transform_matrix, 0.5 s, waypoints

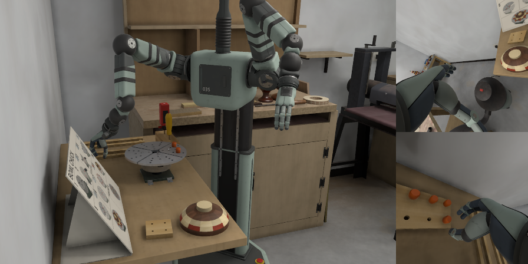R 423 -386 80, -1 0 -100, 4 -100 0, 33, tips 12 16 104, 20 62 106, 5 62 106, -8 34 55. L 416 351 319, -1 1 -100, -98 -18 0, 81, tips 13 31 88, 18 -110 90, 4 -111 90, -11 -111 88. Base. Camera 1505 608 654, -85 -42 -32, -45 89 1
right matrix: 0.999 0.044 -0.012 0.423 0.044 -0.999 0.003 -0.386 -0.012 -0.003 -1.000 0.080; gripper: 0.033; thumb: 0.012 0.016 0.104; index: 0.020 0.062 0.106; middle: 0.005 0.062 0.106; ring: -0.008 0.034 0.055
left matrix: 0.179 -0.984 -0.006 0.416 -0.984 -0.179 0.006 0.351 -0.007 0.005 -1.000 0.319; gripper: 0.081; thumb: 0.013 0.031 0.088; index: 0.018 -0.110 0.090; middle: 0.004 -0.111 0.090; ring: -0.011 -0.111 0.088
base: 0.000 0.000 0.000

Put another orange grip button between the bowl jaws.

right matrix: 0.995 0.096 -0.006 0.432 0.096 -0.995 0.008 -0.400 -0.006 -0.009 -1.000 0.065; gripper: 0.034; thumb: 0.012 0.017 0.104; middle: 0.005 0.062 0.105
left matrix: 0.179 -0.984 -0.006 0.416 -0.984 -0.179 0.006 0.351 -0.007 0.004 -1.000 0.319; index: 0.018 -0.111 0.090; middle: 0.004 -0.110 0.091
